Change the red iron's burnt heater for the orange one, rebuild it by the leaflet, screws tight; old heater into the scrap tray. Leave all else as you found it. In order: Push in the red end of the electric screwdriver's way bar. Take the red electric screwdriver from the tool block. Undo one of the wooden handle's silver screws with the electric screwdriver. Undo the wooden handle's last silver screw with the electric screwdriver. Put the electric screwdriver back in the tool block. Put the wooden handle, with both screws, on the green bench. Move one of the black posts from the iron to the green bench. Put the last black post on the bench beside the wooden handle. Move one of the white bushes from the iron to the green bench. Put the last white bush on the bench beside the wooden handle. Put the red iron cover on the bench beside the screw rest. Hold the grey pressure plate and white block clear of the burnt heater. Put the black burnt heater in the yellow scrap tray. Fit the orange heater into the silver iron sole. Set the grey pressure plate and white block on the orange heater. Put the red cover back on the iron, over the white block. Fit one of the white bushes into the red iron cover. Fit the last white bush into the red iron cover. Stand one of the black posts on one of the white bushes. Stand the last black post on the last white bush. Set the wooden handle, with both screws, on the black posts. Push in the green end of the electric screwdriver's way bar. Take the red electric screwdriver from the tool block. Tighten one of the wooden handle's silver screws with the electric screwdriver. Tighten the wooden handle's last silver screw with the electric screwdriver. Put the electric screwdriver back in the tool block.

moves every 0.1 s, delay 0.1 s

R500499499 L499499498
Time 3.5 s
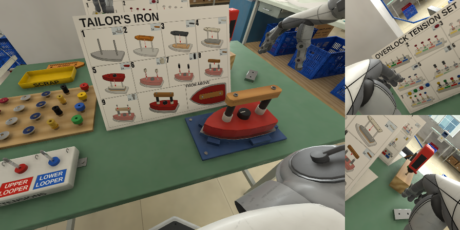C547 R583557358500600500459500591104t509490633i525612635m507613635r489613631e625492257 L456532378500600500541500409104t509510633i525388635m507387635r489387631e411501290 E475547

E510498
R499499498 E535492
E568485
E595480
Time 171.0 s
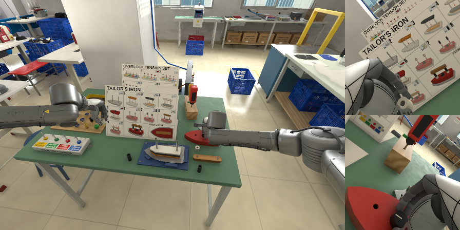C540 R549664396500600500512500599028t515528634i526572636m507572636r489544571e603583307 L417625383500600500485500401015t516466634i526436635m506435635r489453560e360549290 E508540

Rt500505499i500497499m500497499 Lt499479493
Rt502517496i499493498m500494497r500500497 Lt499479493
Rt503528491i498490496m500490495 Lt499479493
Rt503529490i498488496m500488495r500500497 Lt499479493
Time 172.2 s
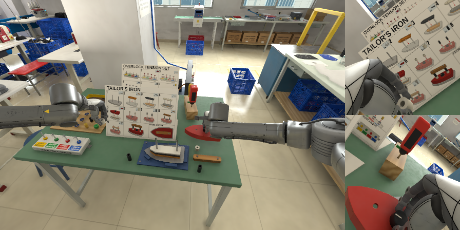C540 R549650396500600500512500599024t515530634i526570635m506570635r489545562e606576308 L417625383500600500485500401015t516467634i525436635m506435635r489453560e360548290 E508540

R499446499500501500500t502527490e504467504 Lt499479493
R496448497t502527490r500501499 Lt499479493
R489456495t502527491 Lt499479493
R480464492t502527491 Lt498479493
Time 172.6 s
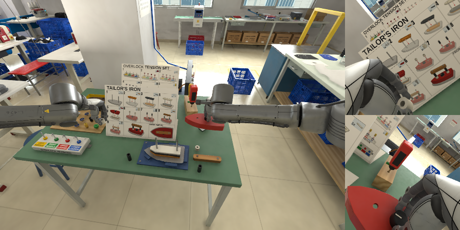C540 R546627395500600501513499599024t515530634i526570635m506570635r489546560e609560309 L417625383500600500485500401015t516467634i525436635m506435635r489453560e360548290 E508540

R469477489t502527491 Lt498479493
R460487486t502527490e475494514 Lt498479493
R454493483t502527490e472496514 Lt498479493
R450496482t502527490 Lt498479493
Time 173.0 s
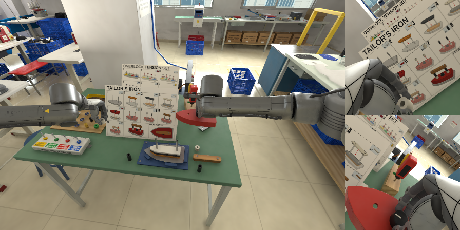C540 R532620391500600501513499599024t515530634i526570635m506570635r489546560e603558312 L417625383500600500485500401015t516467634i525436635m506435635r489453560e360548290 E508540

R449499482t502527491 Lt498479493
R449500482t502527491 Lt498479493
R453502483t502527491e463504511 Lt498479493
R457504484t502527490e465503509 Lt498479493
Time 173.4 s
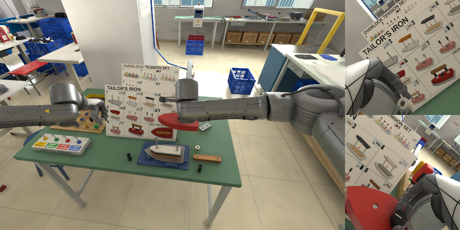C540 R510621384500600500513500599024t515530634i526570635m506570635r489546560e590559318 L417625383500600500485500401015t516467634i525436635m506435635r489453560e361548290 E508540

R466504487500501500500t502527490 Lt498479493e501499502
R476504490t502527490 Lt498479493
R488502494t502527491 Lt498479493
Rt502527491 Lt498479493
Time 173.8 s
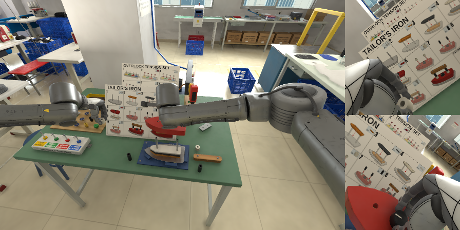C540 R497622379500600500514500599024t515530634i526570635m506570635r489546560e577560321 L418624383500600500485500401015t516467634i525436635m506435635r489453560e361547290 E508540

R501499498t502527491 Lt498479493
Rt502527491 Lt498479493
Rt502527491 Lt497479493
R500500493t502527490 Lt497479493m500512494
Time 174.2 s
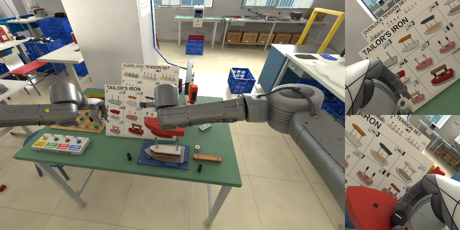C540 R496623379500600500514500599024t515530634i526570635m506570635r489546560e576560321 L417624383500600500485500401015t516467634i525436635m506435635r489453560e361547290 E508540

R499503484501499500500t502527490 Lt497479493
R499506477t502527491 Lt497479493
R498507474501499500500t502527491i497485495 Lt497479493
R499509478501499500500t502527491 Lt497479493
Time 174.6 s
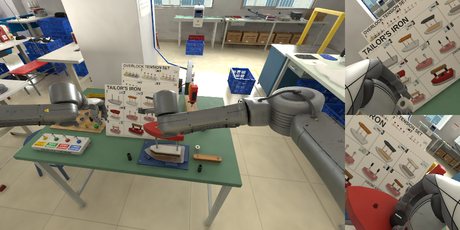C540 R495625371500600502513498599024t515530634i526570635m506570635r489546560e578563320 L417624383500600500485500401015t516467634i525437635m507435635r489453560e361547290 E508540

R499512487t502527491e498508499 Lt497479493
R500514495t502527491e497508499 Lt497479493
R501515498t502527490m500487494e497509499 Lt497479493
R501515498t502527490e498509499 Lt497479493
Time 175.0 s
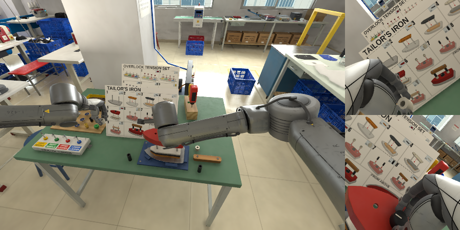C540 R495633368500600502512498599024t515530634i526570635m506570635r489546560e578568320 L417625383500600500485500401015t516467634i525437635m507435635r489453560e361548291 E508540

R501513498t502527491 Lt497479493
R501510498t502527491 Lt497479493
R501508499t502527491 Lt497479493
R501505499t501527490 Lt497479493
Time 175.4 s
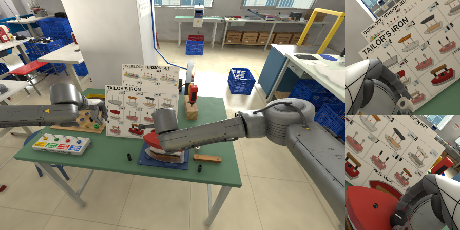C540 R495637368500600502512498599024t515530634i526570635m506570635r489546560e578570319 L417625383500600500485500401015t516467634i525437635m507435635r489453560e361547290 E508540

Rt501527490 Lt497479493
Rt501527491 Lt497479493
Rt501527491 Lt497479493
Rt501527491 Lt497479493i498508497
Rt501527491 Lt497479493
R501500499t501527491 Lt497479493
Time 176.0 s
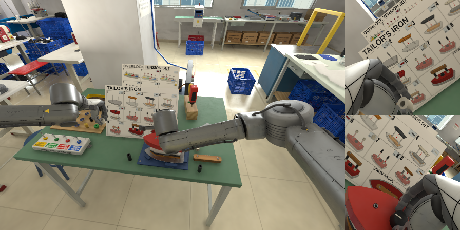C540 R495639368500600502512498599024t515530634i526570635m506570635r489546560e577571319 L417625383500600500485500401015t516467634i525436635m507435635r489453560e361547290 E508540

R501508499t501527491 Lt497479493
R501517498t501527491 Lt497479493
R501522498t501527491 Lt497479493
R500524498t501527491e495515497 Lt497479493
